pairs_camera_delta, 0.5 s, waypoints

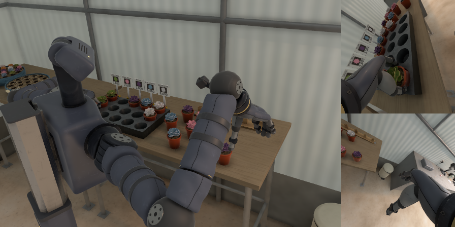R 210 69 844, 6 87 49, 80 -33 50, 96, tips 15 -12 123, 21 106 124, 4 106 125, -13 107 122, -28 104 102. L -455 -25 1753, 12 77 62, -99 4 15, 59, tips 15 -8 124, 24 -81 125, 7 -84 126, -10 -44 56, -22 -42 51. Base. Camera 875, -6 -87 -49

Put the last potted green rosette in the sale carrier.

R: position x=+0 y=+0 z=+0 thumb thumb_x=+0 thumb_y=+0 thumb_z=+0 | L: position x=+0 y=+0 z=+0 rotation rx=+0.2 ry=-0.1 rz=+0.2 grip=+24 thumb thumb_x=+0 thumb_y=+12 thumb_z=+0 index index_x=-1 index_y=-14 index_z=+0 middle middle_x=+0 middle_y=-12 middle_z=+0 ring ring_x=+0 ring_y=+3 ring_z=+5 little little_x=+0 little_y=+1 little_z=+3 | base forward=+0 left=+0 turn_left=+0.0
